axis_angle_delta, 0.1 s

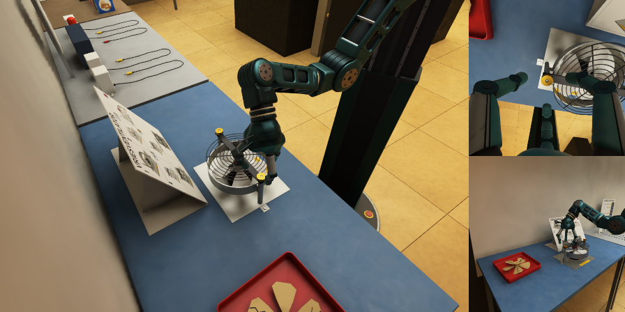R 518 -178 165, 1 0 -100, -69 -72 0, 72, tips 0 -45 152, 38 22 152, -38 22 152. Base. Camera 958 26 717, -58 -38 -72, -52 86 -4

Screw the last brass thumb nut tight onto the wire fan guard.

position: -0.7 0.3 2.2; rotation: -0.16 -0.84 -0.52 5.2; gripper: 9.0; thumb: 0.0 -0.8 0.0; index: 0.8 0.5 0.0; middle: -0.8 0.5 0.0
base: 0.0 0.0 0.0
